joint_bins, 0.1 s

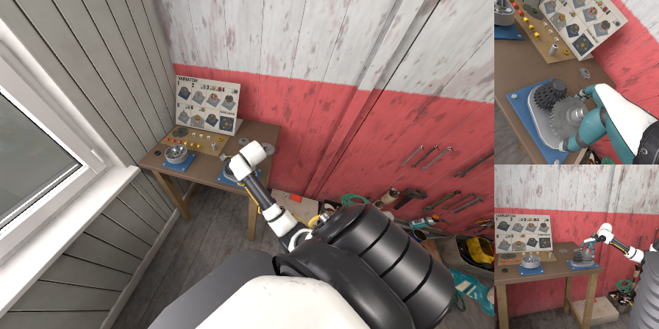R joints 8 14 109 -5 -83 31, 468 -348 903, 2 -2 -100, 87 -49 3, 92, tips 16 -10 123, 24 97 126, 6 98 126, -10 41 57, -22 41 52. Torso joints 390. Base. Head -36 48. Camera 61 -51 1490, 53 -40 -75, -59 -80 1

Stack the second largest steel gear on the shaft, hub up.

128 128 128 129 128 127 255 128 126 128 128 129 128 128 130 128 128 128 128 128 128 128 128 128 128 128 128 128
